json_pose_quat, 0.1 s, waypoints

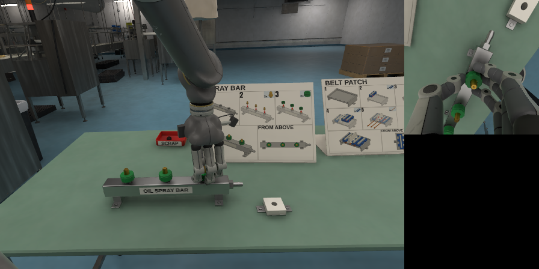R 592 95 95, 0 0 -100, -66 -75 0, 30, tips 0 -23 175, 30 11 174, 0 30 179, -30 11 174. Base. Camera 136 -179 458, 78 47 -42, 50 -86 -4
{"arm": {"position": [0.592, 0.095, 0.095], "rotation": [0.001, -0.936, 0.352, 0.001], "gripper": 0.030, "thumb": [0.000, -0.023, 0.175], "index": [0.030, 0.011, 0.174], "middle": [0.000, 0.030, 0.179], "ring": [-0.030, 0.011, 0.174]}, "base": [0.000, 0.000, 0.000]}

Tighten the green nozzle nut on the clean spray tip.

{"arm": {"position": [0.591, 0.094, 0.095], "rotation": [0.002, -0.904, 0.427, 0.001], "gripper": 0.015, "thumb": [0.000, -0.004, 0.167], "middle": [0.000, 0.007, 0.173]}, "base": [0.000, 0.000, -0.001]}
